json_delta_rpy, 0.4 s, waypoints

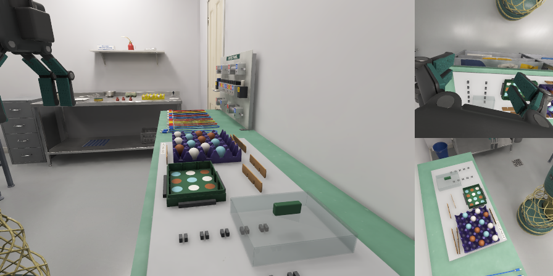R 690 -249 298, 0 0 -100, 0 100 0, 112. Base. Camera 966 -540 355, -6 95 -30, 100 6 0

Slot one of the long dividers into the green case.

{"arm": {"position": {"x": 0.2, "y": -0.5, "z": -0.3}}, "base": {"forward": 6.0, "left": 0.1, "turn_left": 1.2}}
